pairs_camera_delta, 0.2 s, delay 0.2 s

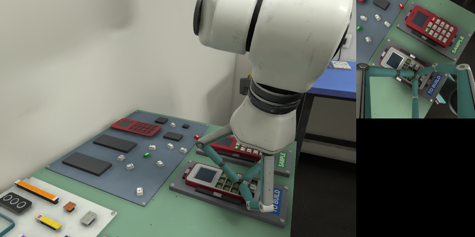R 109 129 428, -3 75 66, 91 30 -30, 12, tips 0 -11 167, 12 6 167, -11 5 167. Base. Camera 1105, -1 -90 -43

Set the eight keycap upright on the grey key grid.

position x=+0 y=+3 z=-1 rotation rx=-2.5 ry=-0.5 rz=+1.0 grip=-2 thumb thumb_x=+0 thumb_y=+0 thumb_z=+0 index index_x=-2 index_y=+0 index_z=-1 middle middle_x=+2 middle_y=+0 middle_z=-1 | base forward=+0 left=+0 turn_left=+0.0
